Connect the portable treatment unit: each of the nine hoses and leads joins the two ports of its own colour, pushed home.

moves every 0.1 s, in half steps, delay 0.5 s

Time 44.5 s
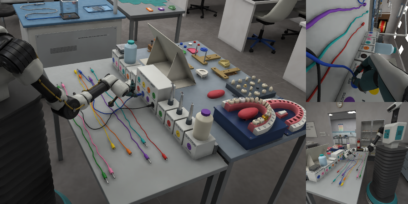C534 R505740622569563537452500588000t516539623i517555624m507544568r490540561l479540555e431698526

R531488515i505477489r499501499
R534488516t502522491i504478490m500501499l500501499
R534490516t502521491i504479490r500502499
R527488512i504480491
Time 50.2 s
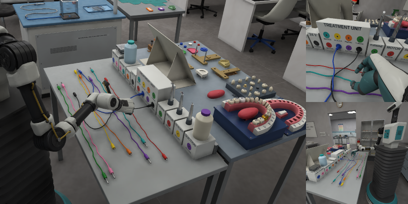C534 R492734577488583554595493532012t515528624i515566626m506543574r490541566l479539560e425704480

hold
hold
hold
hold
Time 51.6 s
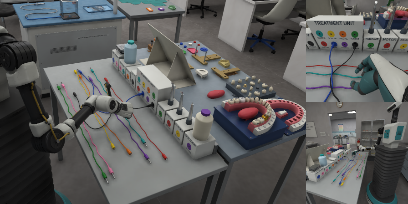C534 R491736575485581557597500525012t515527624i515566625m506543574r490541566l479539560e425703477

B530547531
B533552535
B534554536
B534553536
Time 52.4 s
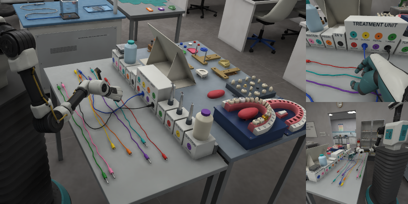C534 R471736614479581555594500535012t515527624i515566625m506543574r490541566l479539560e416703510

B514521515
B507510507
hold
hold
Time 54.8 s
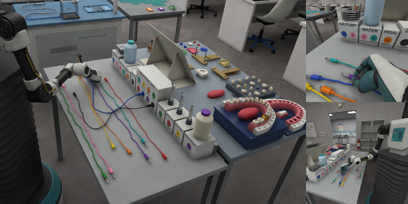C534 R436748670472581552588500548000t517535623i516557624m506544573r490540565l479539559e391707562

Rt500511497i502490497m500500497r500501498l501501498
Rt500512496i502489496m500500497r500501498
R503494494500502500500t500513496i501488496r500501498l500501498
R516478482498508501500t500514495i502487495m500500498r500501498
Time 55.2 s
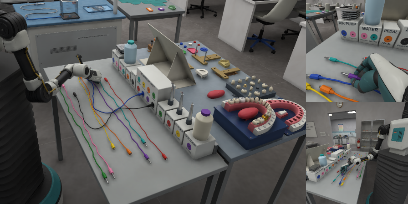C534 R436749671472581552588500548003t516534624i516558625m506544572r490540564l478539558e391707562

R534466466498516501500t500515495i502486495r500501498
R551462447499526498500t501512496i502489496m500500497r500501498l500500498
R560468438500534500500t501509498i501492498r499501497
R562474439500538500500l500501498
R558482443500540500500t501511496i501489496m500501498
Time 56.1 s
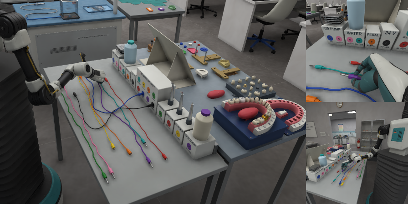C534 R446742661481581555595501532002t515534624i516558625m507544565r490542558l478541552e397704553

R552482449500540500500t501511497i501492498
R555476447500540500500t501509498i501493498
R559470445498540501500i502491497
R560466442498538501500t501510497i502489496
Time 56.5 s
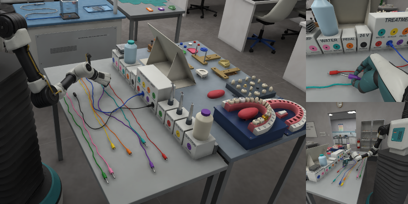C534 R459739650497581559600500505002t515534624i516557624m507545563r490543556l478542551e403700546

R562464441498538501500
R562466441498540501500t501509497i501491497
R562470443497540499500t501511497i501490497
R562480446497540499500t501513496i502488496
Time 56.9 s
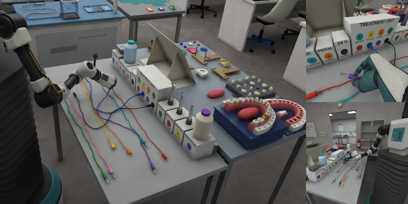C534 R471736639514580558597500477001t515535624i516557625m507545563r490544556l478542551e409696542

R559490450499538498500t501511496i502490496
R557502451501538497500t501509497i502491497
R555516450501540497500i501491497
R547530456499536498500t501511497i501490497
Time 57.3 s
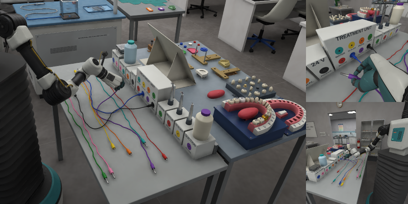C534 R487729625530581550585501447001t515535624i516557625m507545563r490544556l478542551e422686539

R535540465500532500500t501509497i501491497
R526542477500524500500
R517536489500516500500
R510524497t500509497
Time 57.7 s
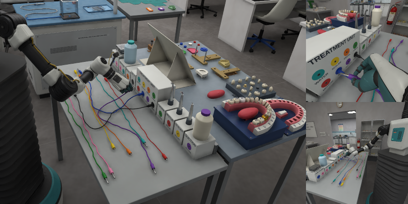C534 R500728613544581540567500426001t515535624i517557625m507545563r490544556l478542551e426684542

hold
hold
hold
hold
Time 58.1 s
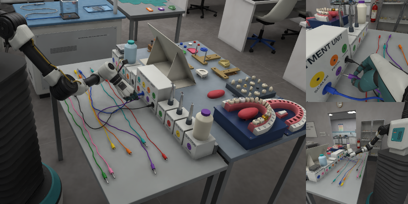C534 R507736607551581531552500414001t515535624i516557625m507545563r490544556l478542551e424687548

hold
R500494500
hold
hold
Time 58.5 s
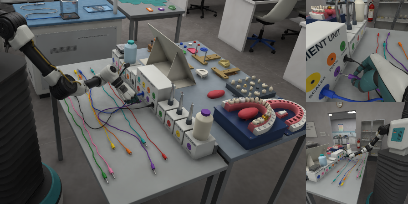C534 R509739606551581529549500413001t515535624i516557625m507545563r490544556l478542551e423689552

hold
R501496502498504501500
R505494504499506503500
R508494507499506503500
R507494505499504503500
R506496506498502501500
R505496504
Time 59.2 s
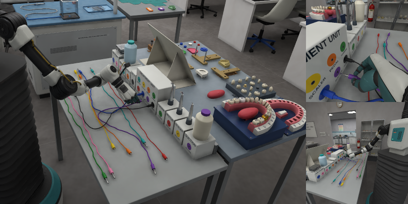C534 R509739606551581529549500413001t515535624i516557625m507545563r490544556l478542551e423689552

R504496503
R503496501
R504496503
R505496504
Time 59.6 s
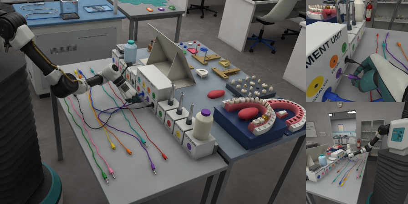C534 R511739607551582526546500411001t515535624i516557625m507545563r490544556l478542551e423689556

R505496504
R504496503
hold
R498496501
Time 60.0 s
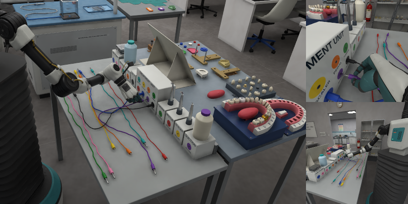C534 R512739607551582526546500411001t515535624i516557625m507545563r490544556l478542551e424689557

hold
hold
R503496505t502514495i502486494
R507498508500502500500t502516494i502485493
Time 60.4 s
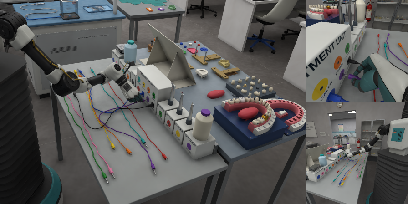C534 R513739608551582526546500411001t515535624i516557625m507545563r490544556l478542551e424689559

R510496510t502517494i503484493
R511496512500502500500t503519493i503482493
R514496513500504500500t504522492i504479491
R514496513t506526489i505475488
R510496510t508528487i506472485
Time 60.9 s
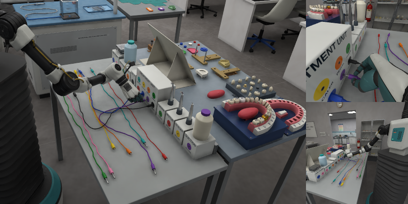C534 R514739609551582526545500411000t515536624i516556625m507545563r490544556l478542551e424690561

R506498506502498499500t510530485i507470483
R497504499500496500500t506526487i506472484
R496504497m500500501r500499500l500500501
R496504497500498500500t504517492i504481490m500500502r500498502l501499502
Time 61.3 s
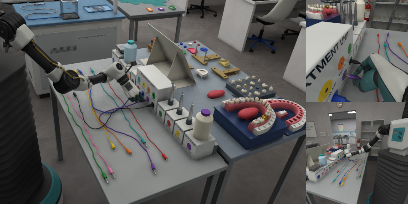C534 R515739610551583524543500410000t511537623i516556625m507545563r490544556l478542551e424690564

Rt501500499i500498498m500499507r500499503l501499503
Rt501488502i499511501r500498508l501498507
Rt500485503i498514502r500499505
Rt500485503i498513502m500500502
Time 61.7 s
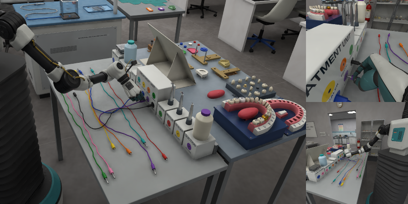C534 R516738610551582525545500411000t514542622i517553624m507545563r490543556l478542551e424689563

Ri499505501m500500502r500500502l501499502
Rt500499500l500500501
Ri500499500m499500502r500500502l500500501
Rm499500502r500500502
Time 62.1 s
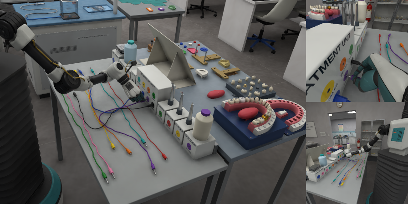C534 R516738610551582526545500411000t516537623i516558624m507544569r490541562l478540556e424689563

Rt500501500
Rm500500502
hold
hold
R486500496504498491500
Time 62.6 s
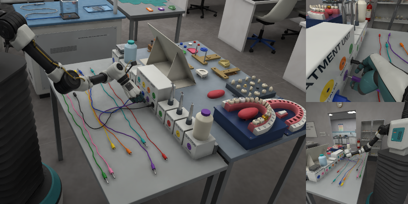C534 R516739610551582526545500411012t515528625i515566626m506544573r490541566l478539559e424689563

R478504494508498482500
R472510490513498477500
R472508490514498476500
R473508492513498477500
R477506495510498481500
R485502497505498488500
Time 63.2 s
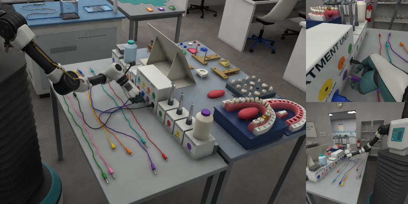C534 R515739609554580527545500411012t515528625i515566626m506544574r490541566l478539559e424690561

hold
hold
Rt500505500i500495500
hold
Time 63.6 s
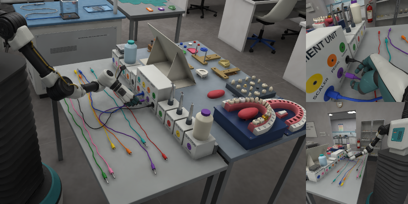C534 R510741608566567535546500411012t515528625i515566626m506544574r490541566l478539559e418693554

Rt500506500i501494500
Rt500503499i500496499
Rt501512496i502488496m500500498r500500498l501500499
Rt501505499i501495499m500499500r500499500l501500500
Rt501511496i502489496m500500498r500500498l501500498
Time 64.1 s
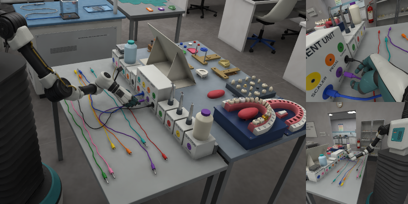C534 R509741608567564536547500412011t515529625i515565626m506544574r490541566l478539559e417694552

Rt502519492i503481492m500500497r500500497l500500497
Rt503523490i504478489m500500497
R501496502t503524490i504477489m500500497r500500497l501500498
R504496503m500500497r500500497l501501498
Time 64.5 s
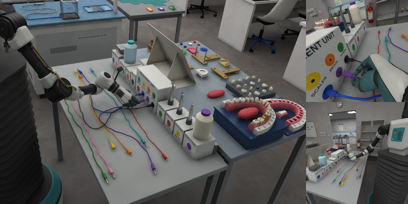C534 R509741607567564536547500412000t515537623i516556624m506544573r490541565l479539559e417694552

R505494502t503524489i504476488m500500497l501501498
R505490502t503524489m500500497r500501497l500500498
R508490502t503523490i504477489m500500497l500500498
R509490504m500500497r500501497l500500498
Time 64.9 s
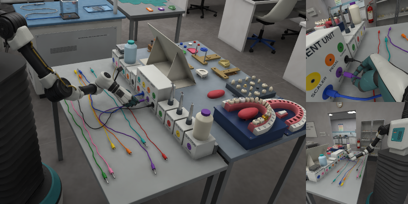C534 R509741607567564536547500412000t516538623i517555624m506544571r490540563l479539556e417694552

R511492508t503522491i504478490m500500497l500501498
R513494511t502521491m500501498r500501498
R517494514m500501498l500501499
R516496512t502520492i504479491r499501499
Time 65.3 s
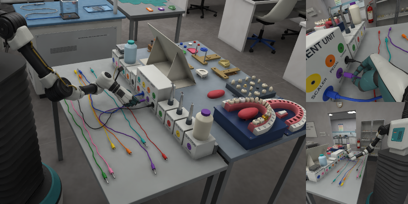C534 R510740607567565536547500412000t516539623i517555624m506544567r490541559l479540554e418693552

R512494514i504480491r499501499
R516494516t504518493i503481492l500501500
R518496517i504482492
R520494521t505516494i501483493
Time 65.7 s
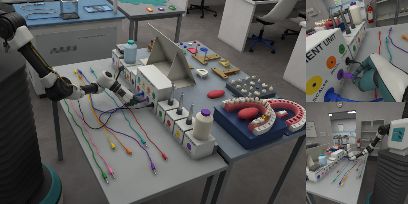C534 R511740607567565536547500412000t515539623i516555625m506544564r490541557l478541551e418693553

R526492527i495488494
R519504515t505510497i494494497
R520504507t508501501i499502501m500500501r500500501l501499501
R523504505t508495503i498507503m500499503r500500502l501499502
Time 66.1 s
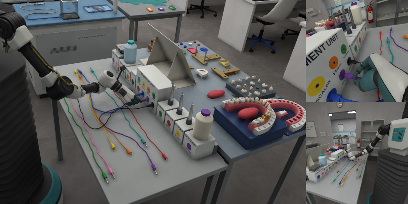C534 R512740608567565535546500411000t514539623i522554625m506545562r490543556l478542551e418693555

Rm500499504r500499503l501499503
R522506506m500499504r500499503l501499503
Rt510498503i499504502m500500503r500499503
Rm500500502
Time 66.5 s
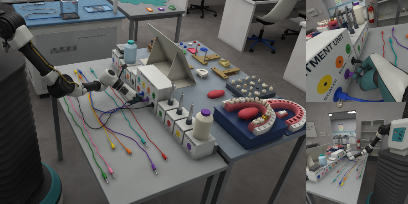C534 R514739612567565536547500412000t507548619i519544620m506545562r490543556l478542551e419693558

Rt507504500i499505502
Rt507503500i499507503m500500501r500500501l500500501
Rt507496501i498514504m500500503r500500502l500500502
Rt507489502i497520505m500500505l500499504
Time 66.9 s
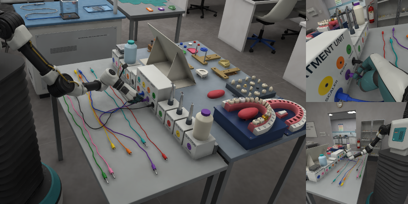C534 R516738612567564536547500412000t508542621i518546621m506544567r490542559l479541554e420693561

Rt507486502i497522505m500500505r500500502l501498503
Ri496525505r500500502l501499503
Ri496526505r500500502l500500501
Rt500499500i495528505r500500502
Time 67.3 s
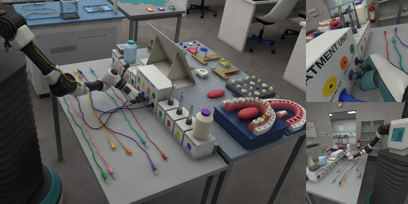C534 R518739613567564537547500412000t508541622i518544621m506544569r490541561l479540555e420693561

Ri495530505
R495500487i495531505r500499501
R488482482i495533505r500499501
R480464477i495531504
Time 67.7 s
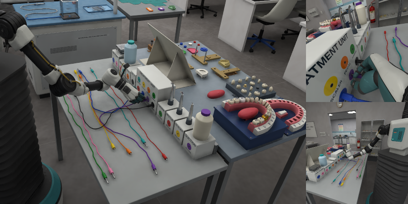C534 R517738613568564537548500412003t515528624i518549621m506544574r490541564l479539559e420693561

R474438485i500495500
R469438489i502483499
R474450494i503482499
R485468497
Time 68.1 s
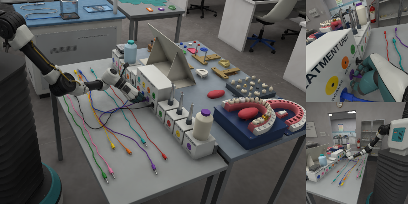C534 R517737614568564537548500412009t515527624i517558622m506544574r490541565l478539559e420692560

hold
R498494501
hold
hold
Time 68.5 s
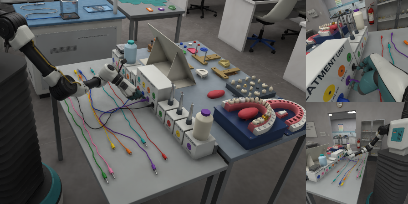C534 R513728609567564536547500412018t515527624i513576626m506544574r490540566l478539559e423689549

R481490490
R469490480t500505499i500494499m500500499r500500499
R480512484t500499500i500499500m500500501r500501500
R502538495t501506499i501493499m500500499r500500499l501500499
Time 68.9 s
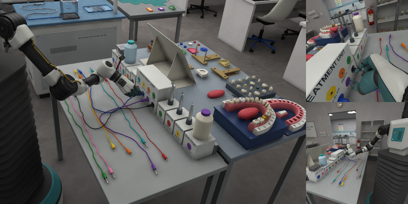C534 R511725609567564536547500412013t515527624i515567625m506544574r490540566l478539559e424687547

R511544503t500498501i500501501m500500501r500500501l501500500
R510532506
R505514504i499503500l500500501
hold
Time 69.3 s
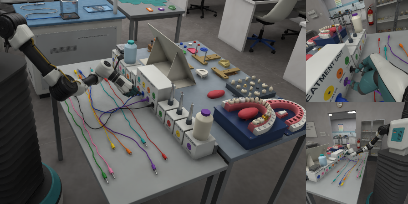C534 R507724606568564536547500412010t515530624i515565625m506544574r490540566l478539559e424685542

hold
hold
hold
R502508504
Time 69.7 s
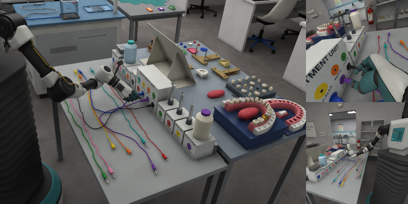C534 R509732606567565536547500412010t515529624i516564626m506544574r490540566l479539559e421689546

R506518506
R508526507
R508526507
R506524506
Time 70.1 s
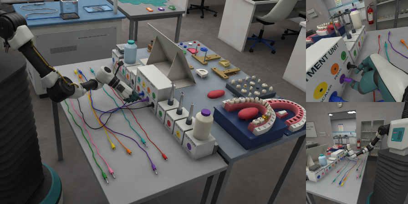C534 R509732606567564536547500412011t515528625i515565625m507544575r490540567l479539560e421689547

R505518504
R501510502
hold
hold
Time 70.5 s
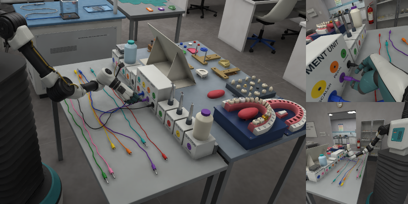C534 R511737607567565536547500412011t515528625i515565625m507544575r490540567l479539560e419692551

Rt500507500i500496501
hold
Ri501495500
Rt500505499i501494499m500500499r500500499
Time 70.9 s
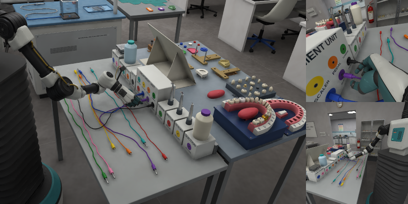C534 R512740608567565536547500412011t515528625i515565625m507544575r490540567l479539560e418693553

Rt501510497i502489497m500500497r500500497l500500498
R504496503t500505499i500495499m500500499r500500499l500500499
R507496505t501513495i502488495m500500498r500500498l500500498
R507494508t503523490i504479490m500500497r500500497l501500497
